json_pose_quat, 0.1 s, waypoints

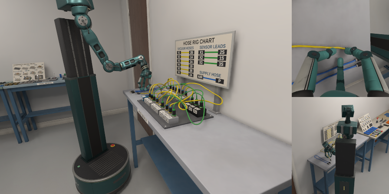R 342 291 926, -9 -24 -97, -96 -22 15, 26, tips 0 -21 152, 19 11 152, -18 11 152. Base. Camera 1156 -603 1230, -63 71 -30, 76 65 -6
{"arm": {"position": [0.342, 0.291, 0.926], "rotation": [0.125, 0.781, -0.611, 0.038], "gripper": 0.026, "thumb": [0.000, -0.021, 0.152], "index": [0.019, 0.011, 0.152], "middle": [-0.018, 0.011, 0.152]}, "base": [0.000, 0.000, 0.000]}

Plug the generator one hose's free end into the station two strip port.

{"arm": {"position": [0.343, 0.292, 0.929], "rotation": [0.159, 0.760, -0.629, 0.044], "thumb": [0.000, -0.021, 0.153], "index": [0.019, 0.011, 0.153]}, "base": [0.000, 0.000, -0.001]}
